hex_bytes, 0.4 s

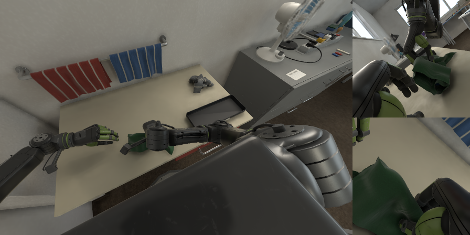R -115 526 225, -1 100 -1, -43 1 90, 0, tips 20 38 124, 21 54 126, 4 48 126, -12 59 121, -27 49 109. L -293 516 205, 58 79 20, -75 61 -24, 31, tips 15 -24 124, 23 -70 126, 6 -70 125, -10 -40 66, -21 -39 60. Base. Head -26 57. Camera 1348, 0 84 54, 100 0 0

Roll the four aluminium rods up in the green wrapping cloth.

80380C7EA800800800FFF8048367E08017D27ED8047F27FA7FE7EF7FA800800800800800800800800800AC7800800800800800800800800800800800800800800800800800800800800
